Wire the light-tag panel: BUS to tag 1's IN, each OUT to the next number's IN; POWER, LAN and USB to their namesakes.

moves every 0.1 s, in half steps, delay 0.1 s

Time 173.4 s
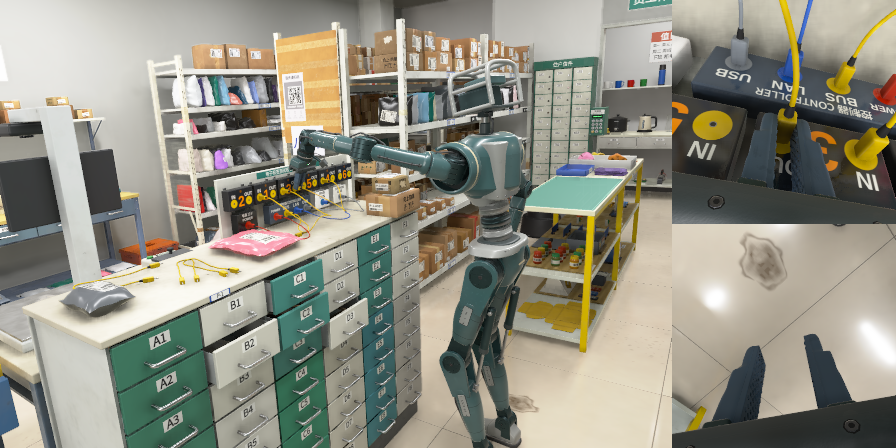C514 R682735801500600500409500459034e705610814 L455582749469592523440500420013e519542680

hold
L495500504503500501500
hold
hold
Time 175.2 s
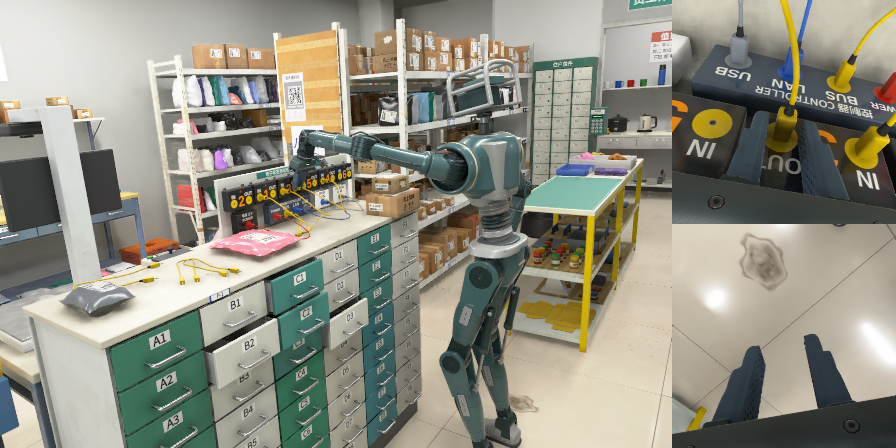C514 R682735801500600500409500459034e705610814 L455582749469592524440500420026e520541679

L519458467500494500500
L518456446500484500500
L511472417499466498500
L506490393497448497503
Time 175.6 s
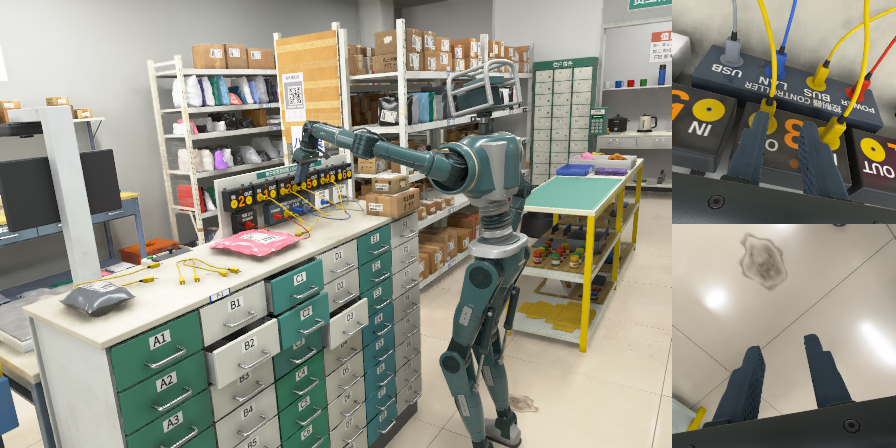C514 R682735801500600500409500459034e705610814 L458573739467592521448501415026e521537671

L501500386497436497500e517494434
L501504391499432496500
L501508397499430496500
L500512401499430496504
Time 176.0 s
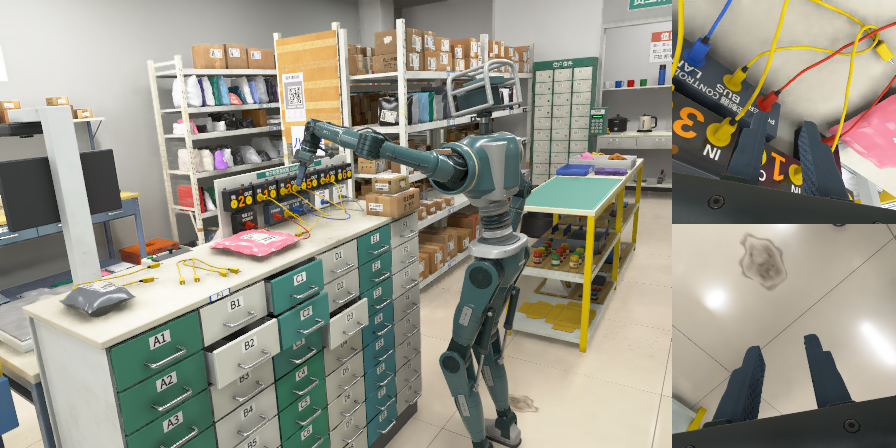C514 R682735801500600500409500459034e705610814 L459573715464593503494501400029e524537656

L502522403499430496500
L503536411499432498500e509512468
L503562430499432498500
L504584453501434497500
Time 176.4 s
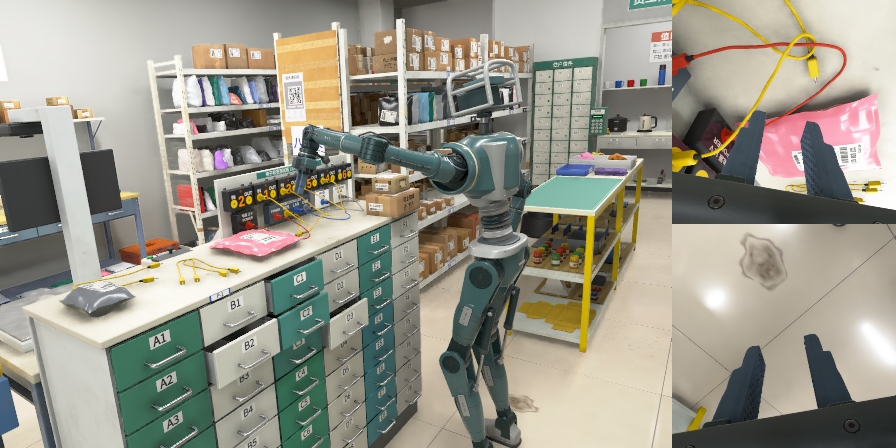C514 R682735801500600500409500459034e705610814 L459580694469594485545501411030e526539648

L504592473501444497500
L505584488499458498500
L503562497499476498500
L502540499500490500500
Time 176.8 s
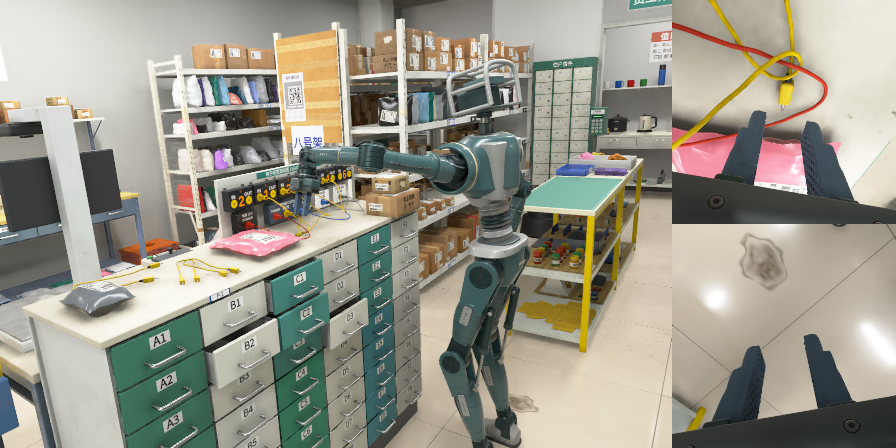C514 R682735801500600500409500459034e705610814 L460599689479595475575499434030e524545648

L500520500
hold
hold
hold
hold
